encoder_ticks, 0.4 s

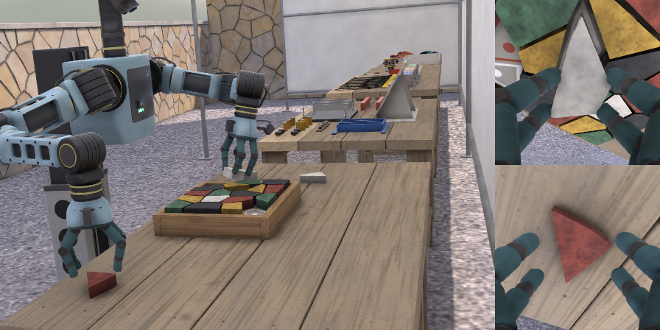R joints 112 130 -112 104 -105 90 137, 199 -609 51, 0 0 -100, 94 34 0, 64, tips 19 -40 131, 19 40 131, -19 40 131, -19 -41 131. L joints 77 1 -78 79 88 -93 -156, 392 -110 120, -21 -15 -97, 60 -80 0, 36, tips 19 31 131, 19 -21 131, -19 -32 131, -19 25 131. Torso joints 684. Base. Camera 694 -1665 464, -17 96 -21, 98 16 -7
3328,3529,776,3234,853,3067,3610,64,19,-40,131,19,40,131,-19,40,131,-19,-41,131,2918,2055,1161,2952,3051,990,277,36,19,31,131,19,-21,131,-19,-32,131,-19,25,131,684,0,0,2048

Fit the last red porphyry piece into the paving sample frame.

3328,3529,731,3222,842,3021,3610,48,19,-31,131,19,32,131,-19,32,131,-19,-32,131,2900,2060,1130,2943,3036,1023,245,22,19,29,131,19,-17,130,-19,-26,130,-19,17,129,684,0,0,2048
